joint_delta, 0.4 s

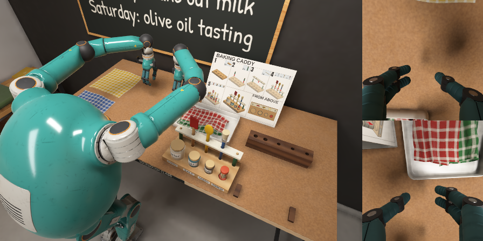R joints 107 41 -73 63 91 -91 -137, 619 -113 105, 0 0 -100, -100 -4 0, 44, tips 0 -31 146, 12 30 147, -12 30 147. L joints 109 38 -74 62 -88 91 49, 616 85 110, 0 0 -100, 100 3 0, 43, tips 0 31 146, 12 -29 147, -12 -30 147. Torso joints 419. Base. Camera -196 -584 828, 61 35 -71, 50 -87 0

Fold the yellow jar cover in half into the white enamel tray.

R500501500500500500500501t500500500i500500500m500500500 L500499500499500500500501t500500500i500500500m500500500 B500561500
